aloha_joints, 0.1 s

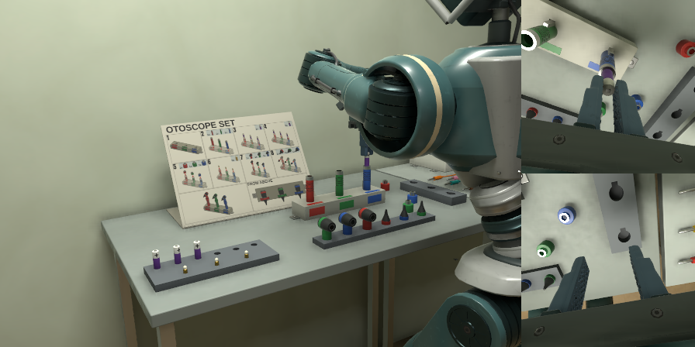R joints 77 61 -71 120 -92 100 -122, 389 -250 956, 0 0 -100, 1 -100 0, 46. L joints 102 -5 -105 62 -72 82 -104, 500 -76 956, 0 1 -100, 21 -98 -1, 13. Torso joints 369. Base. Camera -587 796 1248, 87 -42 -24, -44 -89 -5
[1.776, -0.091, -1.837, 1.074, -1.257, 1.429, -1.817, 0.12, 1.345, 1.059, -1.238, 2.092, -1.599, 1.746, -2.134, 0.41, 0.369, 0.000, 0.000, 0.000]

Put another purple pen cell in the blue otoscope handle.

[1.744, -0.093, -1.854, 1.077, -1.277, 1.400, -1.813, 0.08, 1.345, 1.059, -1.238, 2.092, -1.599, 1.746, -2.134, 0.41, 0.369, 0.000, 0.000, 0.000]
